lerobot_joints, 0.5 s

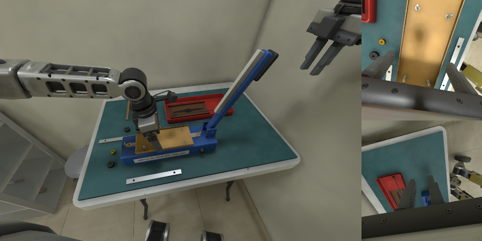R joints 120 38 -112 67 -68 96 -84, 532 -284 324, 0 0 -100, -94 -34 0, 24. L joints 90 47 -102 117 84 -71 1, 391 138 114, 6 -14 -99, -94 -34 0, 103. Torso joints 364. Base. Head 9 47. Camera 119 13 496, 67 11 -73, 16 -99 0
{"right_j1.pos": 119.8, "right_j2.pos": 38.2, "right_j3.pos": -112.1, "right_j4.pos": 67.4, "right_j5.pos": -67.8, "right_j6.pos": 96.4, "right_j7.pos": -84.1, "right_grip.pos": 22, "left_j1.pos": 90.0, "left_j2.pos": 47.3, "left_j3.pos": -101.6, "left_j4.pos": 117.2, "left_j5.pos": 84.3, "left_j6.pos": -71.0, "left_j7.pos": 0.5, "left_grip.pos": 94, "t1.pos": 363.6, "forward.pos": 0.0, "left.pos": 0.0, "turn_left.pos": 0.0, "pan.pos": 9.1, "tilt.pos": 46.9}

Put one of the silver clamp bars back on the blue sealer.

{"right_j1.pos": 119.8, "right_j2.pos": 38.2, "right_j3.pos": -112.1, "right_j4.pos": 67.3, "right_j5.pos": -67.8, "right_j6.pos": 96.4, "right_j7.pos": -84.2, "right_grip.pos": 22, "left_j1.pos": 92.6, "left_j2.pos": 56.2, "left_j3.pos": -99.7, "left_j4.pos": 115.9, "left_j5.pos": 89.5, "left_j6.pos": -75.3, "left_j7.pos": -11.2, "left_grip.pos": 46, "t1.pos": 363.6, "forward.pos": 0.0, "left.pos": 0.1, "turn_left.pos": 0.0, "pan.pos": 9.0, "tilt.pos": 46.8}
